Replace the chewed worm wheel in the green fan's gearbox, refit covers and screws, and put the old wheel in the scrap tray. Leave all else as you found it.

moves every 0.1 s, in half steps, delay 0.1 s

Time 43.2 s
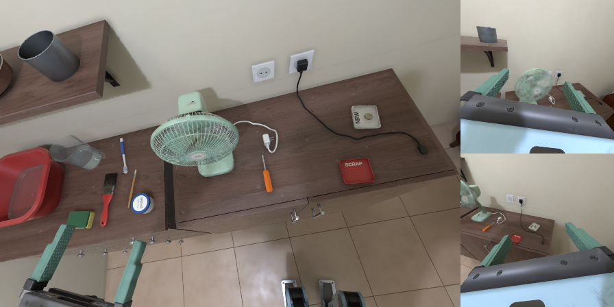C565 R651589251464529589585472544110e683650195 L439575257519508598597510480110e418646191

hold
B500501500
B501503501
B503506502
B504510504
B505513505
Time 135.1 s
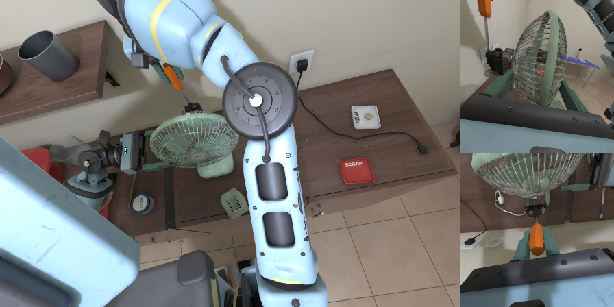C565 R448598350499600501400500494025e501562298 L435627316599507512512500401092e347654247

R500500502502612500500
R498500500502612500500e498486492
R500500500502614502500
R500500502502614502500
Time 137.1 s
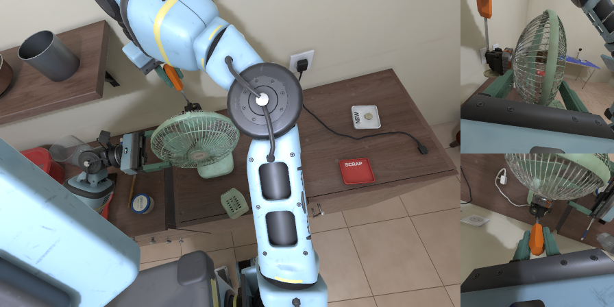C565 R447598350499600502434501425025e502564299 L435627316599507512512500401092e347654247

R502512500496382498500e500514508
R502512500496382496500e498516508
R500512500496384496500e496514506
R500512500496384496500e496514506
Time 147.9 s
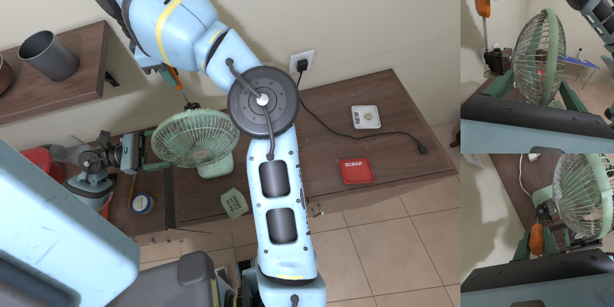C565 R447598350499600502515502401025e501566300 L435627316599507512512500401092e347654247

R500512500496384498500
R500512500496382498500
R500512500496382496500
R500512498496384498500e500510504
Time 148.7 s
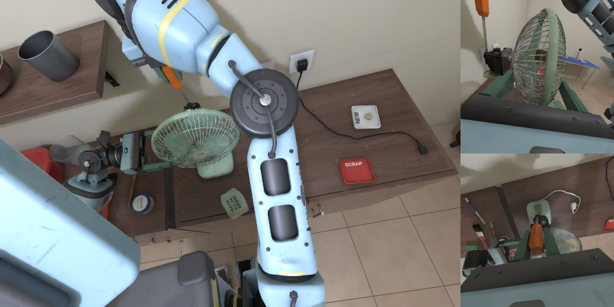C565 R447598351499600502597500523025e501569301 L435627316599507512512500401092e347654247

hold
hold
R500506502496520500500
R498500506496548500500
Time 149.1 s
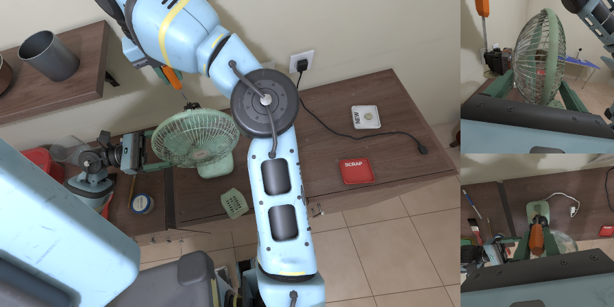C565 R447598351499600502597500525025e501569301 L435627316599507512512500401092e347654247

R498500504498578500500
R500500502500600500500e498492496
R500500502502610502500
R500500502502614502500
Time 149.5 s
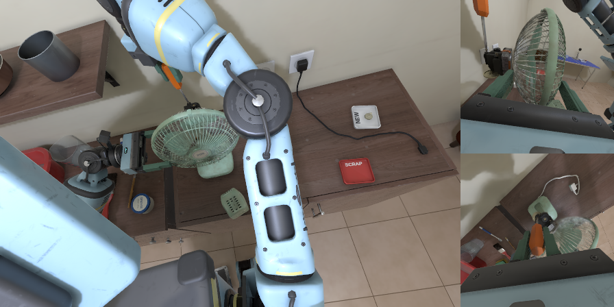C565 R447597351500600500593500463025e499569301 L435627316599507512512500401092e347654247

R500500502502614500500e500494498
R500500502500614500500
R500500502502614500500e502490494
R502502500502612500500
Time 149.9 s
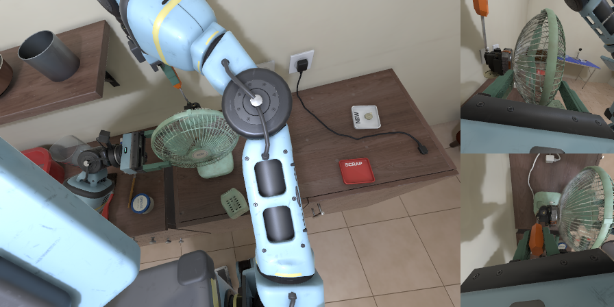C565 R447597351500600500532501405025e499568300 L435627316599507512512500401092e347654247

R502500498500614502500
R500500500500614502500e502494496
R500502500500614500500
R500500498500614500500e500492496
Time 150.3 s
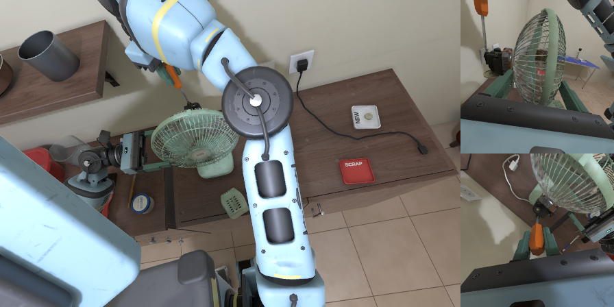C565 R447597351500600501439500420025e499566300 L435627316599507512512500401092e347654247

R500500500500612500500
R500500500500612502500e500488494
R498502500502614502500
R500500500502614500500
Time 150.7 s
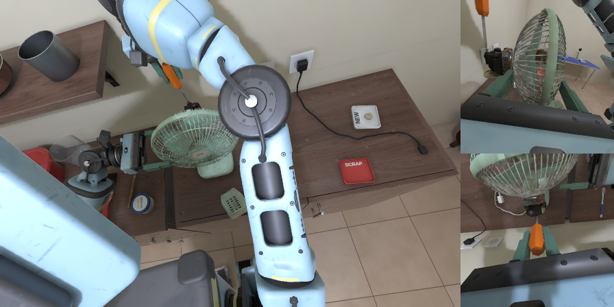C565 R447597351500600501401500483025e499564299 L435627316599507512512500401092e347654247

R500500500500614500500e498490494
R498500500500614502500
R498500500502614502500
R500502500500612500500e496490494
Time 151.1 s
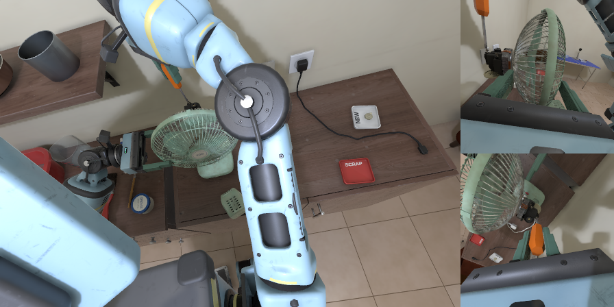C565 R446597351499600501423499564025e499562298 L435627316599507512512500401092e347654247

R500500500500612500500
R500502500502602500500
R500508498500544500500
R502514496500476500500
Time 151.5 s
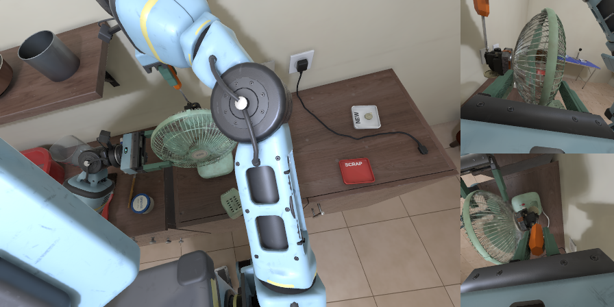C565 R446597351500600501488499599025e498560297 L435627316599507512512500401092e347654247

R502514498498424500500e510508504
R502514500496396498500e502512506
R500514500496386496500e500514506
R500514498496384496500e502516508
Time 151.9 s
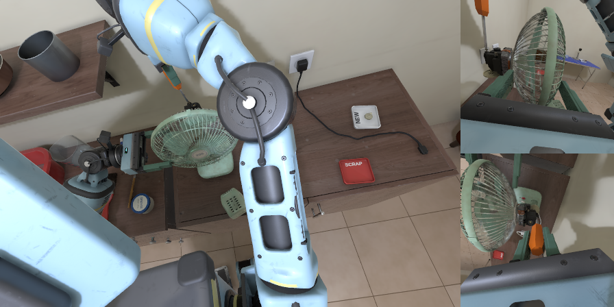C565 R447597351499600502428498569025e500561297 L435627316599507512512500401092e347654247

R502514498496384498500e504516510
R502514500496384498500e504518510
R502514500496384498500e502518510
R502514500496384496500e500516508
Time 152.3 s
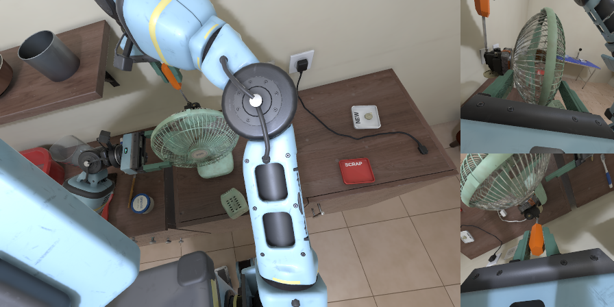C565 R447597350499600502400499501025e501563298 L435627316599507512512500401092e347654247

R502514500496384496500e500518508
R502514500496384496500e502516506
R502514500496384498500e500514508
R502512500496382498500e498512508
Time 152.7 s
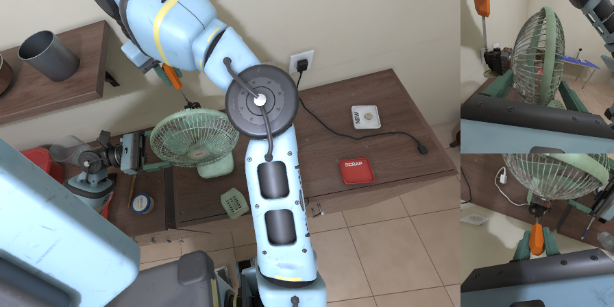C565 R447598351499600503434501425025e501565299 L435627316599507512512500401092e347654247

R500512500496382496500e496514506
R500512500496384496500e492514508
R500512500496384496500e496516506
R500512500496384498500e498514506
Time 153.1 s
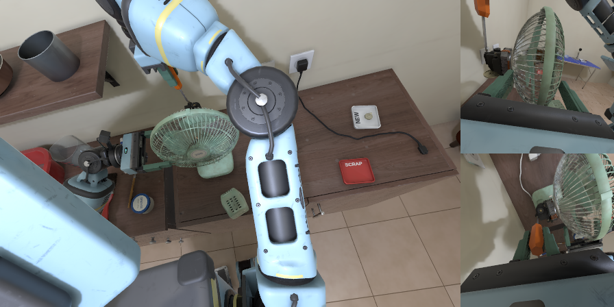C565 R447598351499600502515502401025e501567300 L435627316599507512512500401092e347654247

R500512500496384498500e498510504
R500512500496384498500e498512504
R500512498498384496500e498512506
R500512498498384498500e498510508
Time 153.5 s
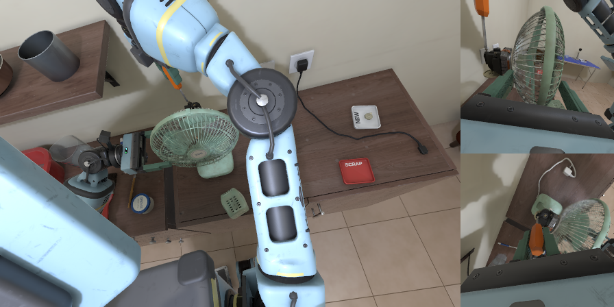C565 R446599351500600501590501457025e500569301 L435627316599507512512500401092e347655247

R502500500498384498500e498506502
R500498500500394500500
R500502500500436500500
R500500500500478500500
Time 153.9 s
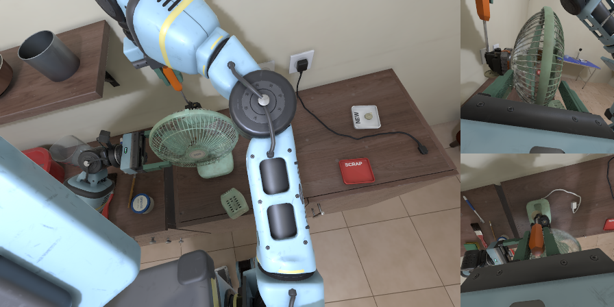C565 R447599351499600501597500524025e500570302 L435627316599507512512500401092e347654247

R500500502
hold
R500500500
R500496500502500498500
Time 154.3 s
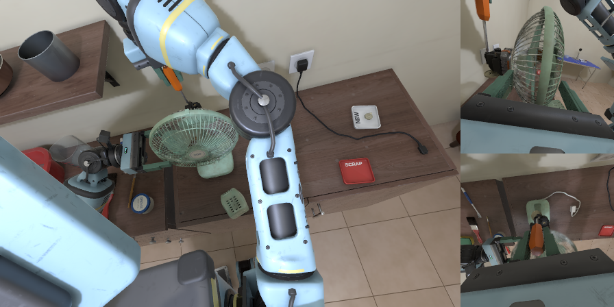C565 R447599351499600500596501528025e500571302 L435627316599507512512500401092e347654247

R500490500
R502488500
R502488500500508500500
R502492502498548500500
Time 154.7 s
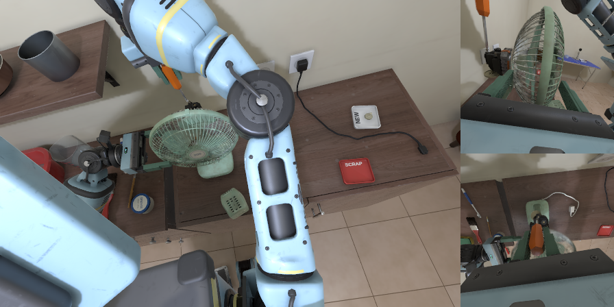C565 R447597351500600501597500526025e499570301 L435627316599507512512500401092e347654247

R500498502498588500500e490490496
R500502504500606500500
R502498504500612500500
R502500502500612500500
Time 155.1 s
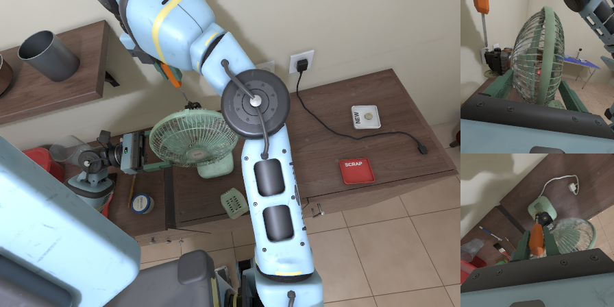C565 R447596351500600500593500463025e498568301 L435627316599507512512500401092e347654247

R502500502498612498500e492492496
R502500504498612498500
R500498502500612498500
R502502502500612496500
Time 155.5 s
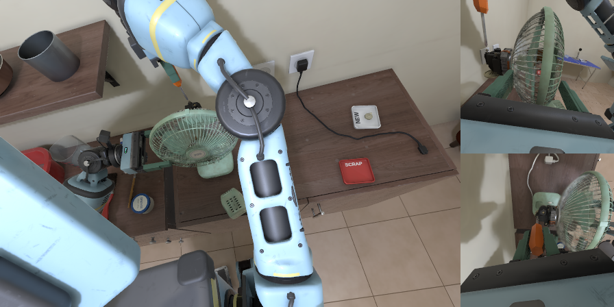C565 R447596352500600498533498406025e496567300 L435627316599507512512500401092e347654247

R502500502500610496500e492492496
R502502502500612496500
R500500502500612498500
R500498502500612498500e492492498
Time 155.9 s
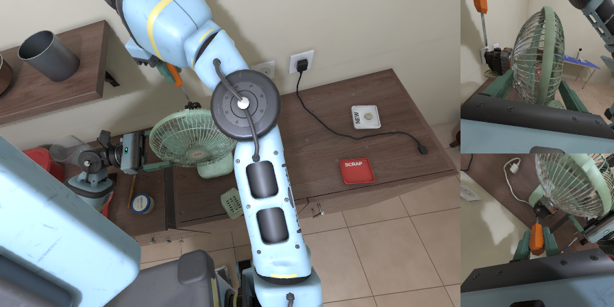C565 R448596352500600497442498419025e495567300 L435627316599507512512500401092e347654247

R502500502500612496500
R500500502500612494500
R500502502500612494500
R498500502500612494500e488496496
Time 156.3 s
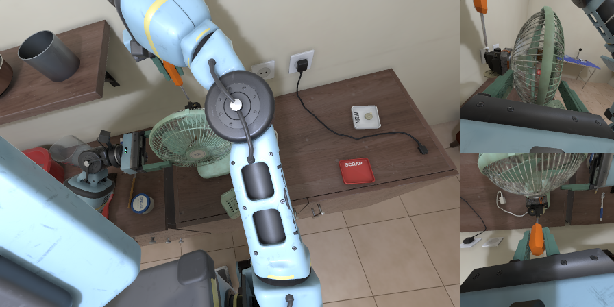C565 R448596353501600495400501490025e493566299 L435627316599507512512500401092e347654247

R500500502500612494500
R498498502500610494500
R500500502500610494500e490496496
R500502502500612492500
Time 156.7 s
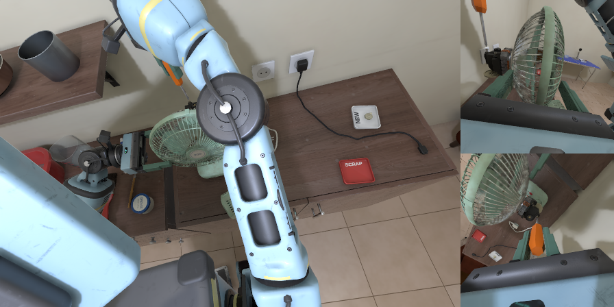C565 R447596353501600494420505560025e491566299 L435627316599507512512500401092e347654247

R500500502502612492500
R498500502502612492500
R500498502500604492500e488498494
R500500500500564496500
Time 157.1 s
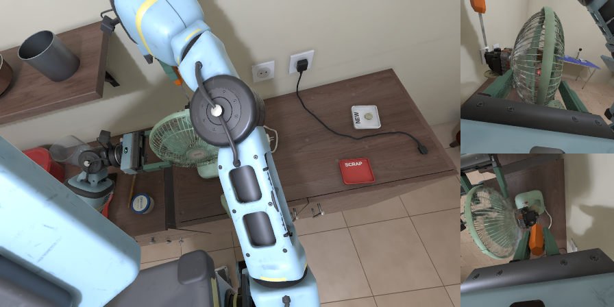C565 R447596354501600493492508599025e489566298 L435627316599507512512500401092e347654247

R498498500502522498500
hold
R500500500500500500500
hold
hold
